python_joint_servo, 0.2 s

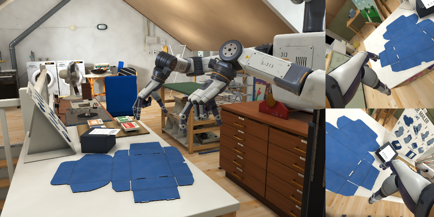R joints 77 48 -72 95 59 -84 57, 616 -256 994, -17 4 -98, 96 -22 -18, 96, tips 15 -12 123, 23 106 124, 6 106 125, -10 40 66, -21 39 60. L joints 75 34 -67 106 51 -91 60, 578 104 1034, -5 1 -100, -100 6 5, 96, tips 15 12 123, 23 -106 124, 6 -106 125, -10 -40 66, -21 -39 60. Torso joints 710. Base. Camera 969 810 1264, -34 -91 -22, -93 36 -3
right.servo_j([1.340, 0.838, -1.264, 1.656, 1.030, -1.462, 0.999])
right.gripper.move(0.096)
right.move_thumb(0.015, -0.012, 0.123)
right.move_index(0.023, 0.106, 0.124)
right.move_middle(0.006, 0.106, 0.125)
right.move_ring(-0.010, 0.040, 0.066)
right.move_little(-0.021, 0.039, 0.060)
left.servo_j([1.304, 0.596, -1.161, 1.857, 0.892, -1.595, 1.041])
left.gripper.move(0.096)
left.move_thumb(0.015, 0.012, 0.123)
left.move_index(0.023, -0.106, 0.124)
left.move_middle(0.006, -0.106, 0.125)
left.move_ring(-0.010, -0.040, 0.066)
left.move_little(-0.021, -0.039, 0.060)
torso.move(0.710)
base.move(0.000, 0.000, 0.000)

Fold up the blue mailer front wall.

right.servo_j([1.296, 0.795, -1.278, 1.544, 0.991, -1.378, 0.954])
right.move_middle(0.005, 0.106, 0.125)
right.move_ring(-0.010, 0.040, 0.067)
right.move_little(-0.021, 0.039, 0.061)
left.servo_j([1.282, 0.517, -1.183, 1.608, 0.888, -1.458, 0.869])
left.move_ring(-0.010, -0.041, 0.066)
